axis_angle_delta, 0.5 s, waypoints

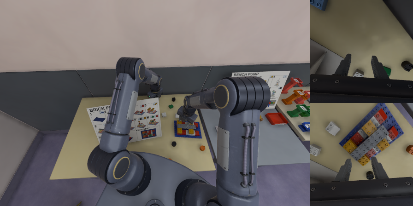R 450 -25 119, -1 0 -100, -36 -93 1, 46. L 572 222 87, 0 -1 -100, 88 -47 1, 46. Base. Camera 43 27 827, 55 21 -81, 35 -94 0

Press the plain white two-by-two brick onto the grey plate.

right position: 5.2 11.6 -4.0; rotation: 0.01 0.00 1.00 34.1
left position: -3.3 11.6 -1.0; rotation: 0.01 0.02 -1.00 14.1
base: 0.0 0.0 0.0
